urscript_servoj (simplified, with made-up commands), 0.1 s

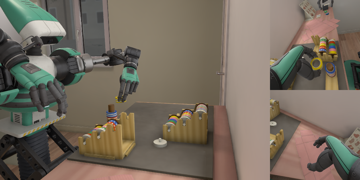R joints 104 95 -68 132 -90 77 -134, 410 -298 1089, 1 18 -98, 100 -7 0, 65, tips 15 7 124, 23 87 125, 6 87 125, -10 40 66, -22 39 59. L joints 109 67 -91 119 117 -60 -3, 409 113 1026, -25 -16 -95, -55 84 1, 38, tips 14 -20 124, 24 -72 125, 7 -73 125, -10 -40 59, -21 -40 53. Torso joints 228. Base. Camera 878 -763 1260, -41 89 -20, 91 41 -4
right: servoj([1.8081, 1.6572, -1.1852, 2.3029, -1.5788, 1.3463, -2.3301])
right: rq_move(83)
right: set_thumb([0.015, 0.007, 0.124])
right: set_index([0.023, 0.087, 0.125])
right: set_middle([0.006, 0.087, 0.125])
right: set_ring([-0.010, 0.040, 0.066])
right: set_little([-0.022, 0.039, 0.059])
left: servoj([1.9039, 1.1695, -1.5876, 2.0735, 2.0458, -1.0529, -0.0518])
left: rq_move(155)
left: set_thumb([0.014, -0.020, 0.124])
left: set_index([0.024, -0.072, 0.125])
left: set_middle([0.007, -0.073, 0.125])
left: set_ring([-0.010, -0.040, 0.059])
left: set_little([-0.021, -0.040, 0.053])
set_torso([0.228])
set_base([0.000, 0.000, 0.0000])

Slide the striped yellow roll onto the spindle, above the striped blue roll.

right: servoj([1.8093, 1.6551, -1.1839, 2.3011, -1.5789, 1.3483, -2.3299])
right: set_ring([-0.010, 0.040, 0.065])
right: set_little([-0.021, 0.040, 0.059])
left: servoj([1.9329, 1.2306, -1.5983, 2.2066, 2.0288, -1.0308, 0.0258])
left: rq_move(194)
left: set_thumb([0.016, -0.038, 0.120])
left: set_index([0.023, -0.063, 0.124])
left: set_middle([0.006, -0.064, 0.123])
left: set_ring([-0.010, -0.041, 0.057])
left: set_little([-0.021, -0.040, 0.052])
set_base([0.000, 0.000, -0.0002])
